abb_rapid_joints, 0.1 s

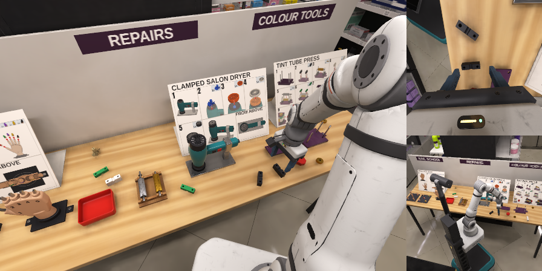R joints 1 21 124 0 36 49, 483 -10 65, -1 0 -100, 77 63 -1, 70. Torso joints 479. Base. Camera 0 170 669, 65 17 -74, 25 -97 0
MoveAbsJ [1.4,21.1,123.6,-0.1,35.6,49.3], vmax, fine, tool0;
g_MoveTo 70.0;
Set_torso [478.6];
Set_base [0.0,0.0,0.0];

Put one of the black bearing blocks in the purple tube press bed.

MoveAbsJ [1.7,21.6,123.9,-0.1,34.8,49.0], vmax, fine, tool0;
Set_base [0.2,0.0,0.0];
